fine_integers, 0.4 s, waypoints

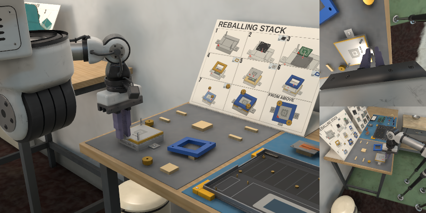R 470 295 45, 0 -1 -100, -94 -34 0, 13. Base. Camera 189 -650 471, 36 87 -34, 92 -40 -5
47013,29498,4479,25612,-18075,48,1300,0,0,0

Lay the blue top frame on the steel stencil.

50637,27361,8730,25901,-17397,4,1300,-10,18,0
